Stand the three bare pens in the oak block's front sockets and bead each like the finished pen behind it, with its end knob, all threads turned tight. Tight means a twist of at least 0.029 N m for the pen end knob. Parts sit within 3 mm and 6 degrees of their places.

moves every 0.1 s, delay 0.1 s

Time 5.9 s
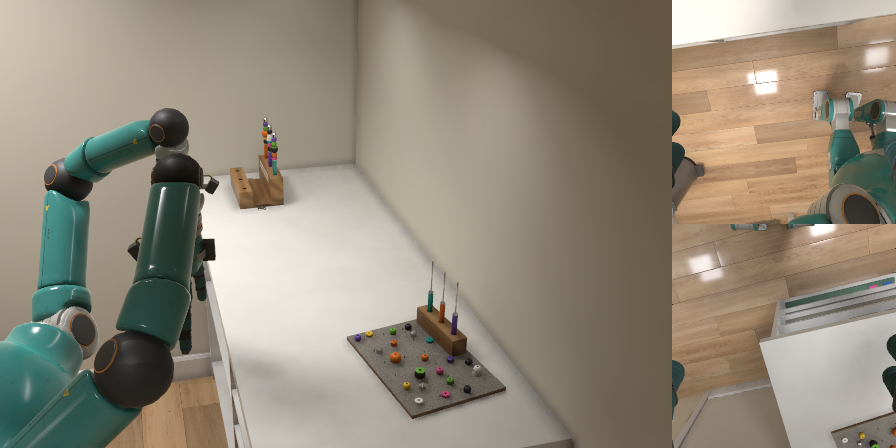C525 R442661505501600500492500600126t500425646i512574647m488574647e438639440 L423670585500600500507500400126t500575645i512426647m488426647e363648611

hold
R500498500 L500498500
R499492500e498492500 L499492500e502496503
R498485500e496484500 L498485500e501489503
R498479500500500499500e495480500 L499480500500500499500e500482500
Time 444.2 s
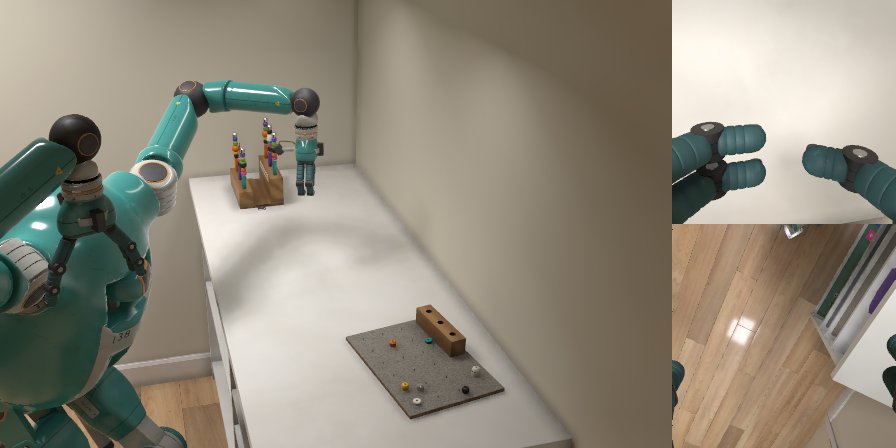C525 R405649510500600500570500571126t500425646i512574647m488574647e359628464 L482694700502600492513507599020t500519629i512482631m488482631e408638723

B521472500
L499500501 B518476500
B514480500
B510486499
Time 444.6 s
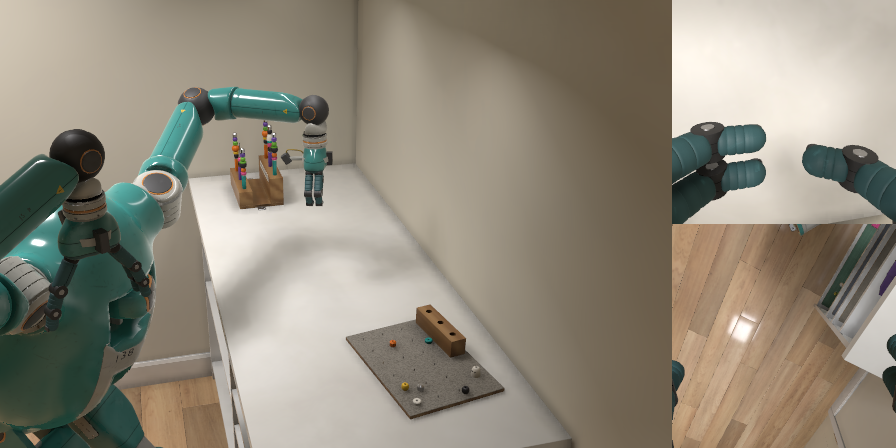C525 R411649495500600500570500571126t500425646i512574647m488574647e365628449 L487694685502600493513507599020t500519629i512482631m488482631e413638708

B506492499
hold
hold
hold
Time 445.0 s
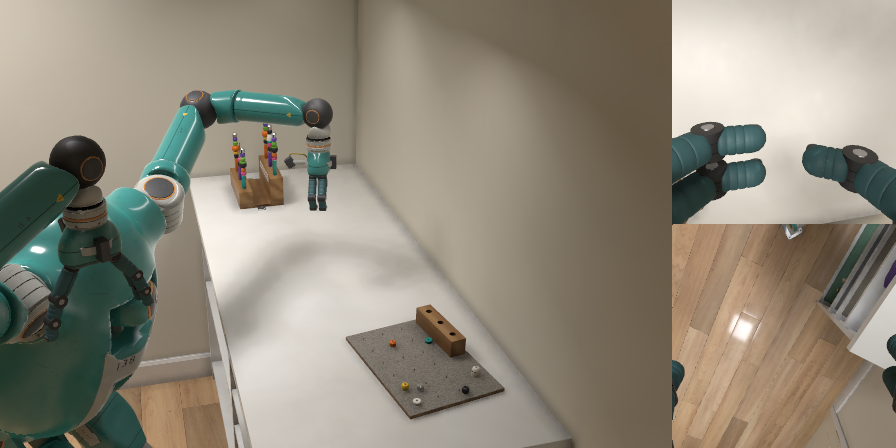C525 R412649490500600500570500571126t500425646i512574647m488574647e366628444 L489694679502600493513507599020t500519629i512482631m488482631e415638703

hold
hold
hold
hold
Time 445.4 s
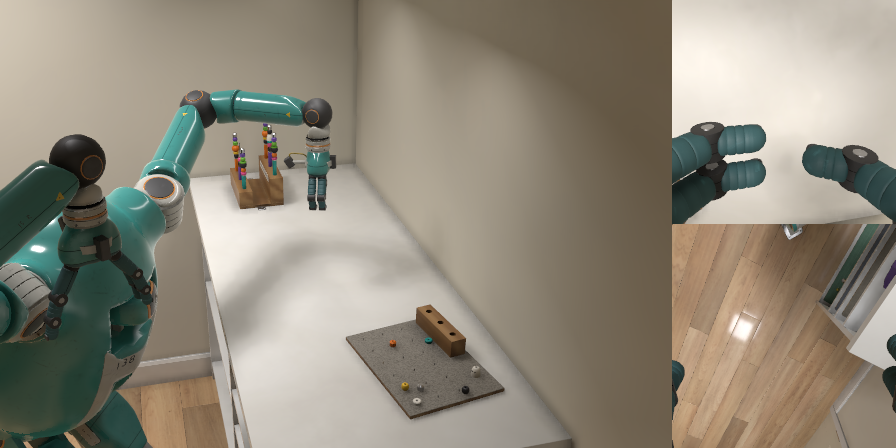C525 R412649490500600500570500571126t500425646i512574647m488574647e366628444 L489694680502600492513507599020t500519629i512482631m488482631e415638703

L506503492500499500500
L513506483499497500500
L520509473499496500500
L525511467498495500500
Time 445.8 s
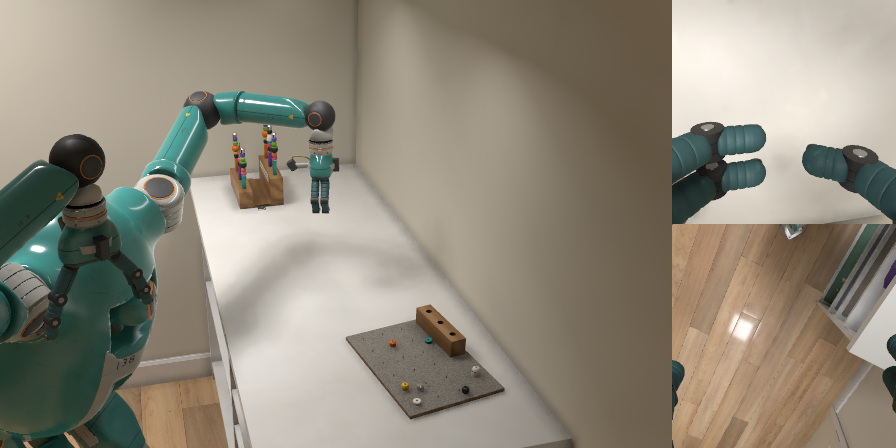C525 R412649490500600500570500571126t500425646i512574647m488574647e366628444 L491695676503600492511508599020t500519629i512482631m488482631e419639702

L528513462498494500500
L529513461498494500500
L530513459498494500500
L530514460498494500500
